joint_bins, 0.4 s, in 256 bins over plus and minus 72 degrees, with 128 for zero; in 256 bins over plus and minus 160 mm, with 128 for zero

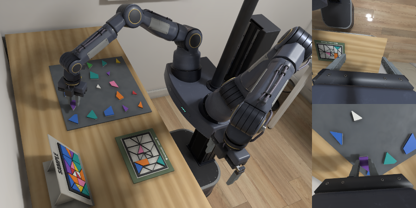R joints -4 67 7 52 -29 67 -33, 643 -132 51, 0 0 -100, -79 61 0, 25. L joints 10 1 -22 95 -17 74 -28, 330 461 273, 0 0 -100, 0 100 0, 110. Torso joints 534. Base. Camera 825 749 1000, -40 -57 -71, -89 42 16

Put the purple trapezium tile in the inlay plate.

107 125 115 143 141 119 207 38 128 128 128 128 128 128 128 255 128 128 128 128
